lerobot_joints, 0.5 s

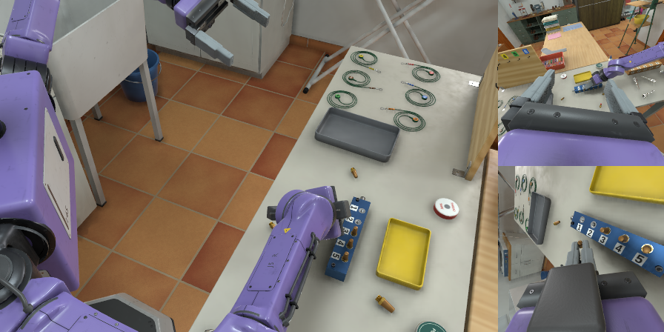R joints 91 50 82 100 59 44 -115, 641 -122 71, 61 42 -67, -6 -82 -57, 8. L joints 153 57 59 121 107 30 -12, 493 61 392, 61 -72 -32, -79 -52 -32, 94. Torso joints 677. Camera 291 -603 786, 21 66 -72, 96 -29 1
{"right_j1.pos": 91.1, "right_j2.pos": 49.5, "right_j3.pos": 82.2, "right_j4.pos": 100.0, "right_j5.pos": 59.1, "right_j6.pos": 43.9, "right_j7.pos": -115.0, "right_grip.pos": 8, "left_j1.pos": 153.3, "left_j2.pos": 56.8, "left_j3.pos": 59.0, "left_j4.pos": 120.6, "left_j5.pos": 106.9, "left_j6.pos": 29.5, "left_j7.pos": -11.6, "left_grip.pos": 100, "t1.pos": 676.9}

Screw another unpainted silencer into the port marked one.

{"right_j1.pos": 99.8, "right_j2.pos": 32.6, "right_j3.pos": 69.1, "right_j4.pos": 88.4, "right_j5.pos": 39.3, "right_j6.pos": 54.2, "right_j7.pos": -124.7, "right_grip.pos": 6, "left_j1.pos": 153.3, "left_j2.pos": 56.7, "left_j3.pos": 59.1, "left_j4.pos": 120.6, "left_j5.pos": 106.9, "left_j6.pos": 29.5, "left_j7.pos": -11.5, "left_grip.pos": 100, "t1.pos": 676.9}
